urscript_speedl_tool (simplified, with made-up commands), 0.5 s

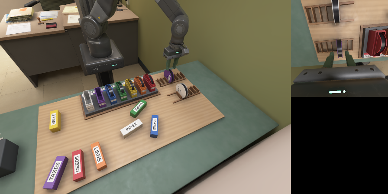R 170 454 639, 0 100 0, -90 0 -44, 36. Base. Camera 575, 3 75 66, 100 -4 0

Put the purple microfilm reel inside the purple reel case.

speedl(in_tool([-0.001, 0.000, 0.022, 0.00, 0.00, 0.00]), a=5)
rq_move(171)
set_base([0.000, 0.000, 0.000])
